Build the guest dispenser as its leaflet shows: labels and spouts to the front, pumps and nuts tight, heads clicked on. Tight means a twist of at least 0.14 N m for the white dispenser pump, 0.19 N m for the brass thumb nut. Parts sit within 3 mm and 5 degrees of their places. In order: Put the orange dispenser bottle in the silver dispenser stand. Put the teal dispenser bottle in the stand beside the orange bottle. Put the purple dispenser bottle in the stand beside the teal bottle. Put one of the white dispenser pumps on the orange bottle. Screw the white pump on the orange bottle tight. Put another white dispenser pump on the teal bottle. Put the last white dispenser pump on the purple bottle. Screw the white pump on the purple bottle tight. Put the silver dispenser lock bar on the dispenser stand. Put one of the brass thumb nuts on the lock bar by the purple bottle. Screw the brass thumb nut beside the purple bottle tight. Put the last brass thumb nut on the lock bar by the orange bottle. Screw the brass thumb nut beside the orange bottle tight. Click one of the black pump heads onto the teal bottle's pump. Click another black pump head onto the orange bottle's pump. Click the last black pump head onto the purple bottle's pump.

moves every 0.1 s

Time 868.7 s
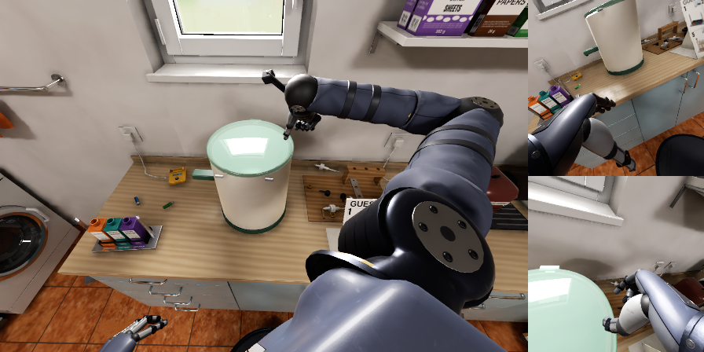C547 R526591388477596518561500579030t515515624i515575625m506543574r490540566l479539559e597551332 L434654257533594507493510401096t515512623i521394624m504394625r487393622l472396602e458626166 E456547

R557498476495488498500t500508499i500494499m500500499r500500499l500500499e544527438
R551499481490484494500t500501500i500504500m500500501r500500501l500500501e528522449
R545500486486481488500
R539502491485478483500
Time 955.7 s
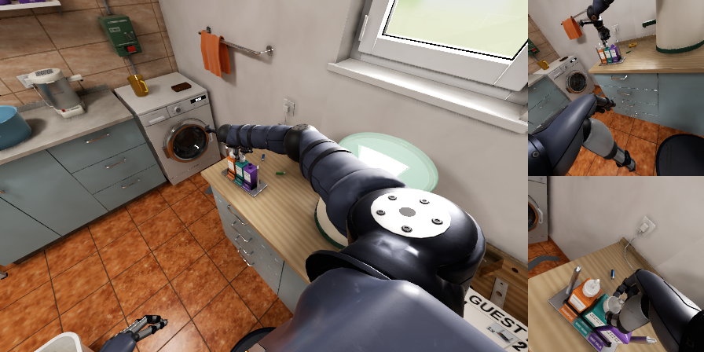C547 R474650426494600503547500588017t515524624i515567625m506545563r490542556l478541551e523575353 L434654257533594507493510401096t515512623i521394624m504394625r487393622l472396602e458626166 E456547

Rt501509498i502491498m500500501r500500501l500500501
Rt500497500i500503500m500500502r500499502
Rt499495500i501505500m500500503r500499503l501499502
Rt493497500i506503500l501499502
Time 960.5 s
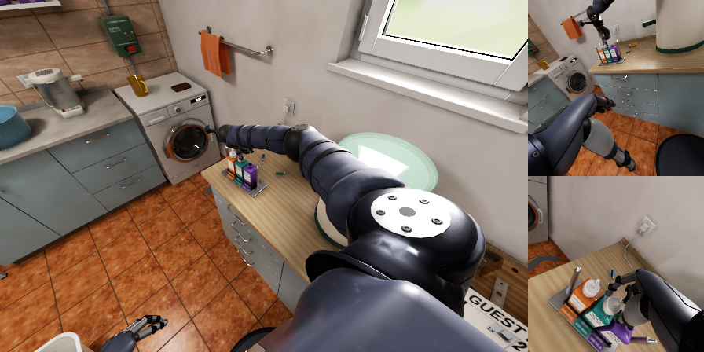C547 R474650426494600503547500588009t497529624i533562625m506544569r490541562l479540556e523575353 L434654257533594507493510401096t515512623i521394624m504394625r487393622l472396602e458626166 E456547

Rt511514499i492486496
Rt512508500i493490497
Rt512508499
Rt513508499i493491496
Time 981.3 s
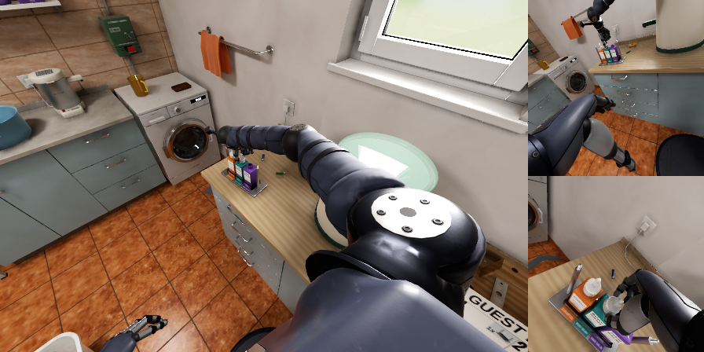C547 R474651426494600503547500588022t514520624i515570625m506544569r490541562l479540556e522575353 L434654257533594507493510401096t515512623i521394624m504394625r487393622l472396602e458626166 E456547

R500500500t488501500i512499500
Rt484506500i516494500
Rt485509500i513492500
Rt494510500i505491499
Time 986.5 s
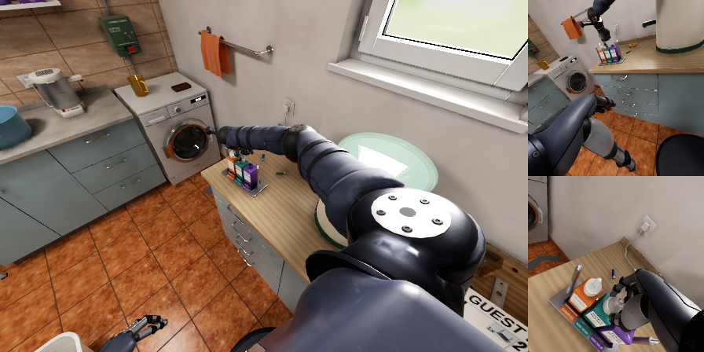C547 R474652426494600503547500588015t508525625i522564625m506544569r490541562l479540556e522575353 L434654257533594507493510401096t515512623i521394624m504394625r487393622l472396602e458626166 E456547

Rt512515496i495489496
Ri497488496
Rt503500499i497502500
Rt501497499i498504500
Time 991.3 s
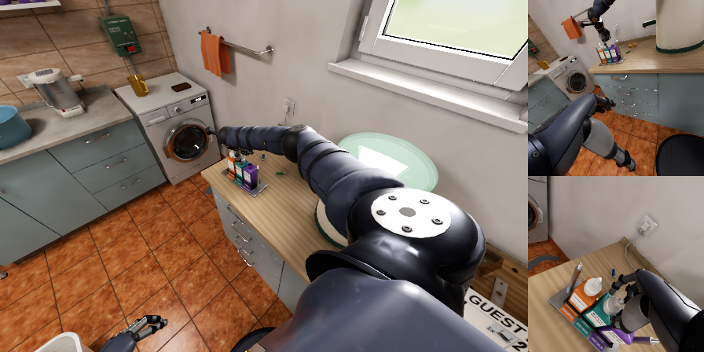C547 R474652426494600503547500588020t503522624i527569625m506544569r490541562l479540556e522575352 L434654257533594507493510401096t515512623i521394624m504394625r487393622l472396602e458626166 E456547

Rt494510500i505491499
Rt504512500i497489498
Rt510514499i492486497
Rt512509500
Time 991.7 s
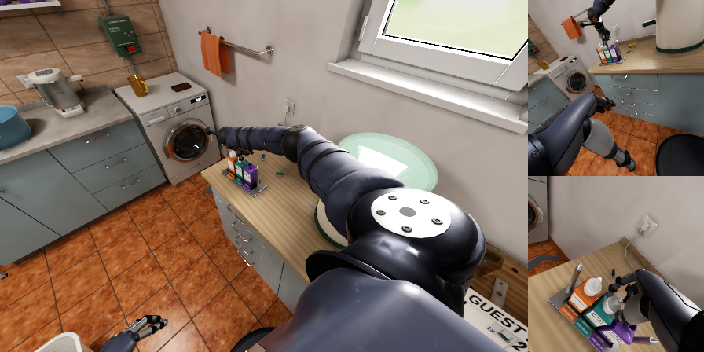C547 R474652426494600503547500588005t498532624i531559625m506544569r490541562l479540556e522575353 L434654257533594507493510401096t515512623i521394624m504394625r487393622l472396602e458626166 E456547

Rt512508500i493490497
Rt512508499i493491496
Rt513509498i493491496
Rt513510497i493491495
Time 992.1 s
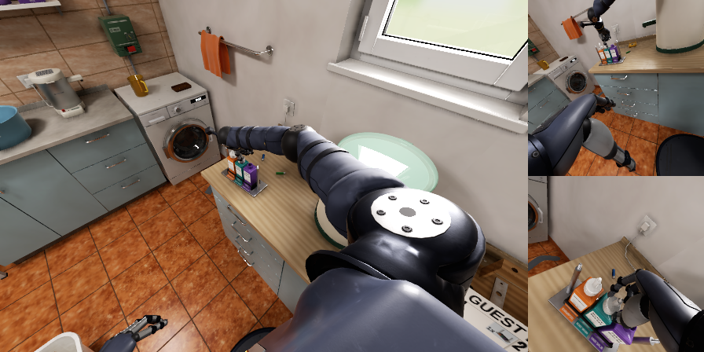C547 R474652426494600503547500588010t502528625i527562625m506544569r490541562l479540556e522575353 L434654257533594507493510401096t515512623i521394624m504394625r487393622l472396602e458626166 E456547

Rt514511497i493490496
Rt513512497i493489496
Rt512514496i494488496
Rt510515496i495488496
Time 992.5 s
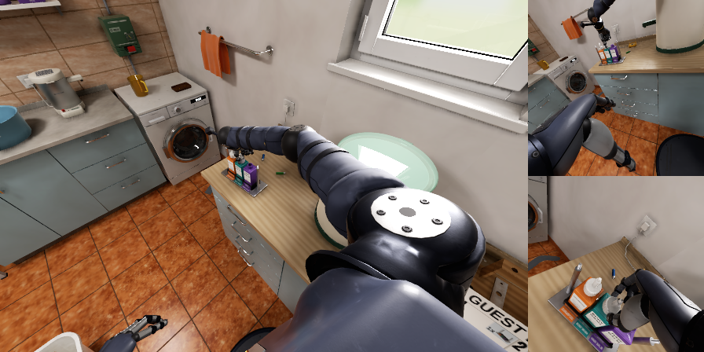C547 R474652426494600503547500588016t511524625i519565625m506544569r490541562l479540556e522575352 L434654257533594507493510401096t515512623i521394624m504394625r487393622l472396602e458626166 E456547

Rt504501499i496502500
Rt501498499i498504500
Rt501496499i500506500
Rt498497500i503504500
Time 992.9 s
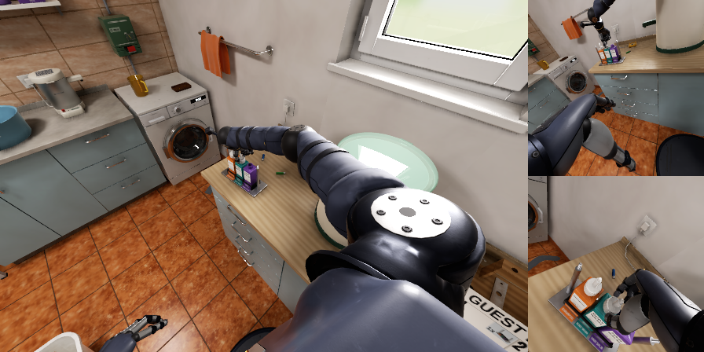C547 R474652426494600503547500588022t515521624i515570625m506544569r490541562l479540556e522575353 L434654257533594507493510401096t515512623i521394624m504394625r487393622l472396602e458626166 E456547

R500500500t491500500i509501500
Rt484505500i514495500
Rt483509500i515492500
Rt490509500i509491500
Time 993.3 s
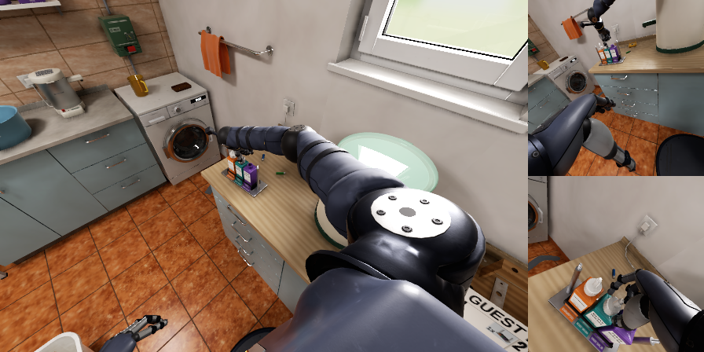C547 R474652426494600503547500588015t497525624i532565625m506544569r490541562l479540556e522575352 L434654257533594507493510401096t515512623i521394624m504394625r487393622l472396602e458626166 E456547

Rt501511500i501490499
Rt509513499i494487497
Rt511513499i492487496
Rt512508500i493490497
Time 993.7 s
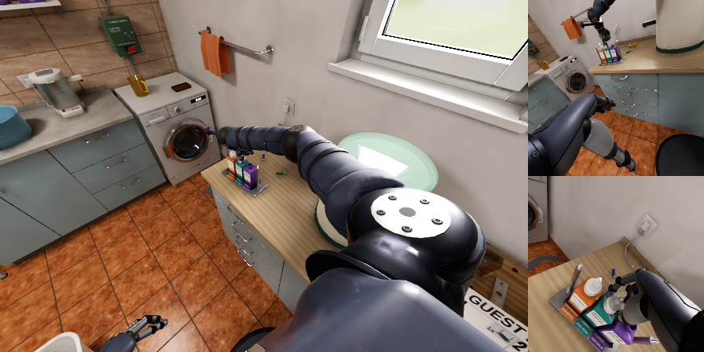C547 R474652426494600503547500588005t498532624i531559625m506544569r490541562l479540556e522575352 L434654257533594507493510401096t515512623i521394624m504394625r487393622l472396602e458626166 E456547

Ri493491496
Rt513507499i492491496
Rt513509498i492491496
Rt514510497i492490496
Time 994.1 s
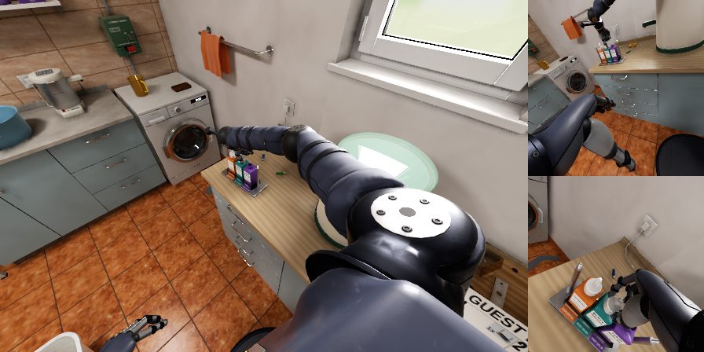C547 R474652426494600503547500588011t502528624i526563625m506544569r490541562l479540556e522575352 L434654257533594507493510401096t515512623i521394624m504394625r487393622l472396602e458626166 E456547

Rt515511497i493489496
Rt515512497i493489496
Rt515513497i494488496
Rt514514496
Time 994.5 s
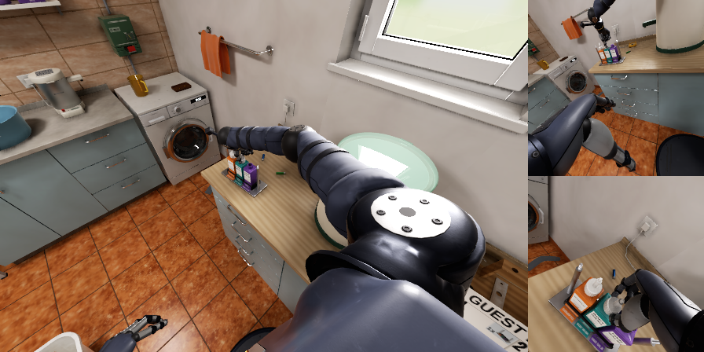C547 R474652426494600503546500589015t507524624i518565625m506544569r490541562l479540556e522575352 L434654257533594507493510401096t515512623i521394624m504394625r487393622l472396602e458626166 E456547

Rt509511497i498490497
Rt508503499i499499499
Rt507496500i498506500
hold
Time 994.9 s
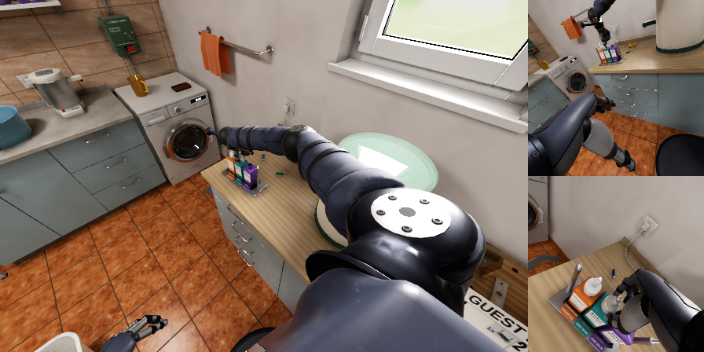C547 R474652426494600503547500588020t514522624i515569625m506544569r490541562l479540556e522575352 L434654257533594507493510401096t515512623i521394624m504394625r487393622l472396602e458626166 E456547

hold
Rt501498500
hold
Rt500501500
Rt500501500i500501500m500500502r500500501
Ri500502500r500500502l500500502
Rm500500502
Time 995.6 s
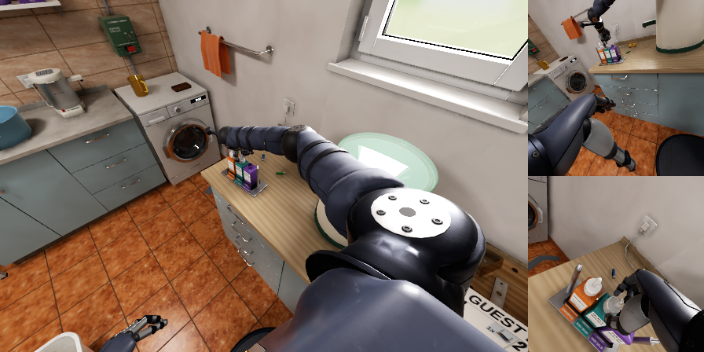C547 R474652426494600503547500588023t515521624i515573625m506544571r490541564l479540557e522575353 L434654257533594507493510401096t515512623i521394624m504394625r487393622l472396602e458626166 E456547

R500496500t500506501i500495500m500499503r500499503l500499503
R500487500t500510501i500495500m500499503
R503478499t500504500i500495500
R508473498501500499500t500505500i500495500
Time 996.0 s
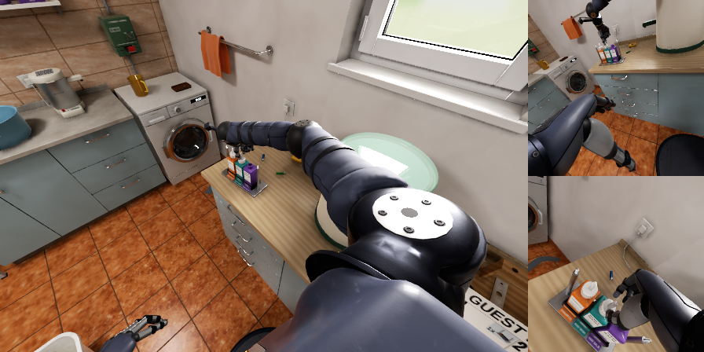C547 R474647426494600503547500588013t515528625i515568625m506543574r490540566l478539559e525573354 L434654257533594507493510401096t515512623i521394624m504394625r487393622l472396602e458626166 E456547

R515469496503499498500t500501500i500499500
R523464495504499497500t500506499i500496499m500500499r500500499
R531459494505500496500t500501500i500499500m500501500r500500501e541477505
R536455494506499495500t500505499i500494499m500500499r500500499e544475502
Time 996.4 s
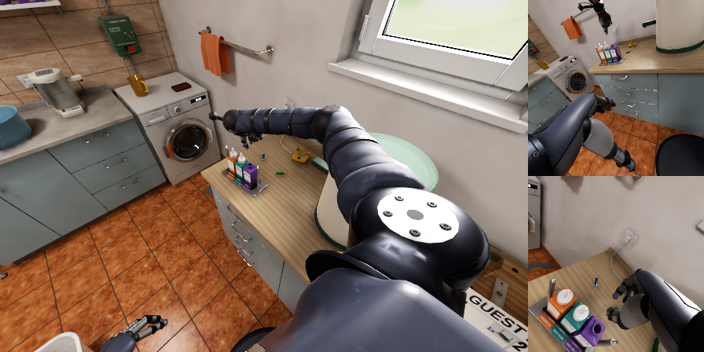C547 R484631424499600510546492588008t515531624i515565625m506543573r490540566l478539559e540564357 L434654257533594507493510401096t515512623i521394624m504394625r487393622l472396602e458626166 E456547

R540453495506499495500t500499500i500500501m500500501r500500501e546477498
R541453495506499495500t500502499i500498499r500500499e544480495
R542454495507499494500t500498500i500501500r500500501e542482492
R542454495508499494500e541485489
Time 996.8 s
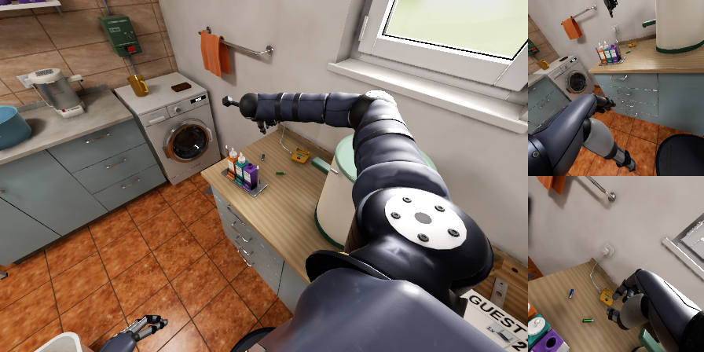C547 R502611423506598520543479588006t515532624i515563625m507543574r490540566l478539559e559555355 L434654257533594507493510401096t515512623i521394624m504394625r487393622l472396602e458626166 E456547

R541455494508499495500t500498501e541487486
R541456493507499496500e539488484
R539458493507500496500
R533462493507500496500
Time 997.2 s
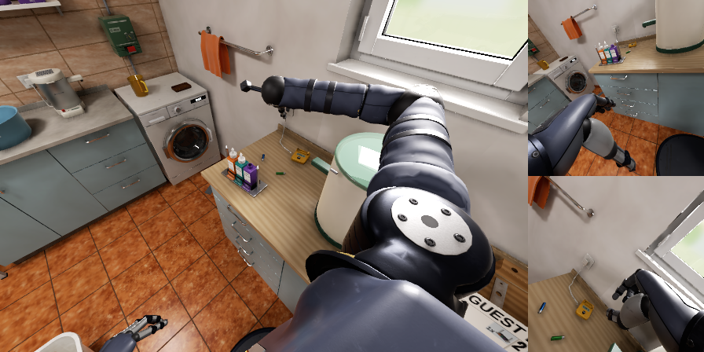C547 R522589420513593533540465584008t515530625i515563625m507543574r490540567l478539559e577550348 L434654257533594507493510401096t515512623i521394624m504394625r487393622l472396602e457626166 E456547

R526469493505499497500
R519477494503499498500
R513485496502500498500
R506493498
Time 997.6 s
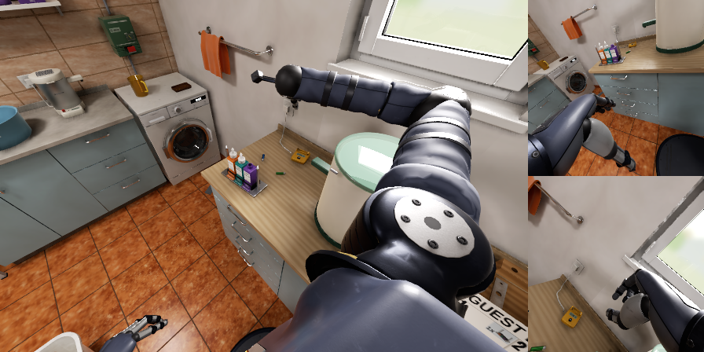C547 R529580418515591538538460583008t515530625i515563625m507543574r490540567l478539559e585549343 L434654257533594507493510401096t515512623i521394624m504394625r487393622l472396602e458626166 E456547

hold
hold
hold
hold
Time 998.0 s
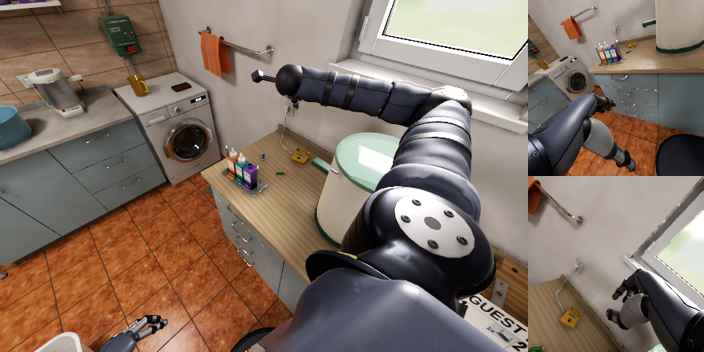C547 R529580418515591538538459583008t515530625i515563625m507543574r490540567l478539559e585549342 L434654257533594507493510401096t515512623i521394624m504394625r487393622l472396602e458626166 E456547

B500500498
B500500491
B500500480
R502500500 B500500467
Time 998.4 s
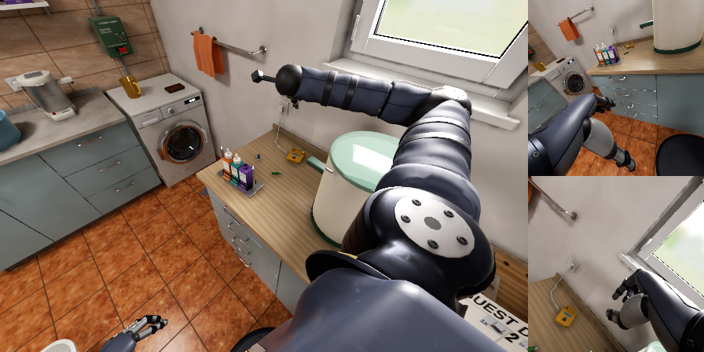C547 R529580418516591538538459583008t515530625i515563625m507543574r490540567l478539559e584549343 L434654257533594507493510401096t515512623i521394624m504394625r487393622l472396602e459626166 E456547

B500500456
B500500446
R502500500 L501500501 B500500438
B500500431
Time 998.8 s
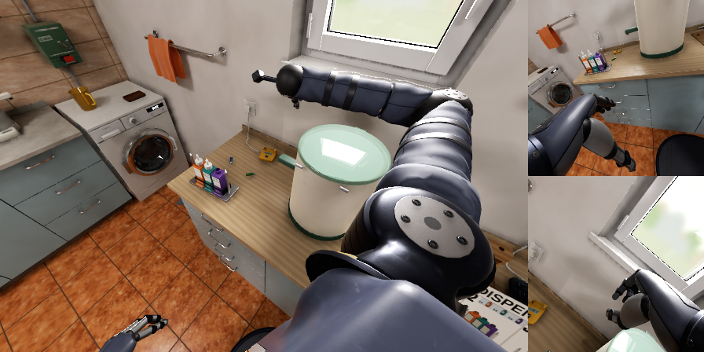C547 R530580418516591538538459583008t515530625i515563625m507543574r490540567l478539559e582549344 L434654257533594507493510401096t515512623i521394624m504394625r487393622l472396602e459626165 E456547

R501499499 B500500427
B500500424
B500500423
B500500424
